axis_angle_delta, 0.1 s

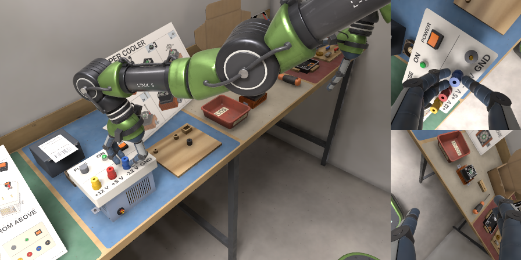R 491 -79 217, 57 14 -81, 80 -30 51, 126, tips 0 -75 146, 12 74 147, -12 74 147. L 577 572 144, 18 14 -97, -78 -58 -23, 19, tips 0 19 145, 12 -17 147, -12 -18 147. Base. Camera -30 727 703, 66 -41 -63, -57 -82 -7

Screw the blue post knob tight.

right position: 0.0 0.0 0.0; index: 0.0 0.0 0.0; middle: 0.0 0.0 0.0
left position: 0.0 -0.2 0.0; rotation: -0.01 -0.01 1.00 38.0; gripper: 2.1; thumb: 0.0 0.0 0.0; index: 0.0 -0.1 0.0; middle: 0.0 -0.1 0.0
base: 0.0 0.0 0.0
